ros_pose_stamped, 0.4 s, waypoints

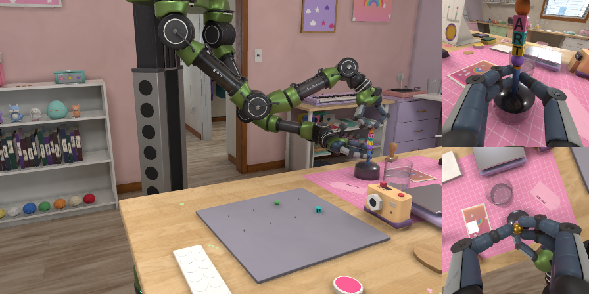R 752 -74 177, 20 -40 -89, -90 -44 0, 7, tips 0 -12 128, 12 13 130, -12 13 130. L 741 -71 81, 90 -42 -14, -43 -90 0, 7, tips 0 13 145, 12 -11 146, -12 -10 146. Base. Camera 635 -1369 467, -31 91 -28, 95 32 -2
right_pose: {position: {x: 0.7524, y: -0.0744, z: 0.1773}, orientation: {x: 0.825, y: -0.517, z: 0.195, w: 0.122}}
right_gripper: {position: 0.0075}
right_thumb: {thumb_x: 0.0000, thumb_y: -0.0117, thumb_z: 0.1284}
right_index: {index_x: 0.0115, index_y: 0.0127, index_z: 0.1300}
right_middle: {middle_x: -0.0115, middle_y: 0.0130, middle_z: 0.1298}
left_pose: {position: {x: 0.7412, y: -0.0707, z: 0.0811}, orientation: {x: 0.736, y: -0.164, z: 0.640, w: 0.144}}
left_gripper: {position: 0.0069}
left_thumb: {thumb_x: 0.0000, thumb_y: 0.0135, thumb_z: 0.1452}
left_index: {index_x: 0.0115, index_y: -0.0109, index_z: 0.1462}
left_middle: {middle_x: -0.0115, middle_y: -0.0102, middle_z: 0.1461}
base: {forward: 0.0000, left: 0.0000, turn_left: 0.000}

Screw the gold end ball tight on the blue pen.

right_pose: {position: {x: 0.7512, y: -0.0756, z: 0.1777}, orientation: {x: 0.831, y: -0.506, z: 0.198, w: 0.122}}
right_gripper: {position: 0.0053}
right_thumb: {thumb_x: 0.0000, thumb_y: -0.0100, thumb_z: 0.1279}
right_index: {index_x: 0.0115, index_y: 0.0117, index_z: 0.1300}
right_middle: {middle_x: -0.0115, middle_y: 0.0120, middle_z: 0.1298}
left_pose: {position: {x: 0.7412, y: -0.0715, z: 0.0811}, orientation: {x: 0.737, y: -0.165, z: 0.640, w: 0.144}}
left_gripper: {position: 0.0000}
left_thumb: {thumb_x: 0.0000, thumb_y: 0.0041, thumb_z: 0.1418}
left_index: {index_x: 0.0115, index_y: -0.0041, index_z: 0.1438}
left_middle: {middle_x: -0.0115, middle_y: 0.0000, middle_z: 0.1420}
base: {forward: 0.0001, left: 0.0001, turn_left: 0.000}
